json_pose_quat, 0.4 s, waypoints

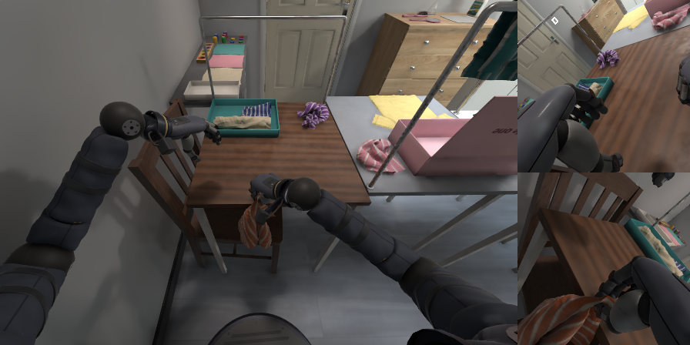R 489 -31 815, 16 11 -98, 81 56 19, 0, tips 15 43 122, 20 57 124, 4 58 124, -13 59 121, -28 56 109. L 574 112 962, 18 -19 -97, -66 70 -26, 59, tips 15 -10 124, 21 -84 125, 4 -84 125, -13 -84 121, -27 -87 109. Base. Head -4 48. Camera 129 -5 1346, 67 -5 -74, -7 -100 0
{"right": {"position": [0.489, -0.031, 0.815], "rotation": [0.045, 0.464, 0.881, 0.085], "gripper": 0.000, "thumb": [0.015, 0.043, 0.122], "index": [0.020, 0.057, 0.124], "middle": [0.004, 0.058, 0.124], "ring": [-0.013, 0.059, 0.121], "little": [-0.028, 0.056, 0.109]}, "left": {"position": [0.574, 0.112, 0.962], "rotation": [0.050, -0.368, 0.921, -0.122], "gripper": 0.059, "thumb": [0.015, -0.010, 0.124], "index": [0.021, -0.084, 0.125], "middle": [0.004, -0.084, 0.125], "ring": [-0.013, -0.084, 0.121], "little": [-0.027, -0.087, 0.109]}, "base": [0.000, 0.000, 0.000], "head": [-0.071, 0.838]}

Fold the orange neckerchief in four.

{"right": {"position": [0.523, -0.033, 0.813], "rotation": [0.043, 0.464, 0.881, 0.079], "thumb": [0.016, 0.049, 0.120], "index": [0.020, 0.052, 0.123], "ring": [-0.012, 0.059, 0.121], "little": [-0.028, 0.057, 0.109]}, "left": {"ring": [-0.013, -0.084, 0.122]}}
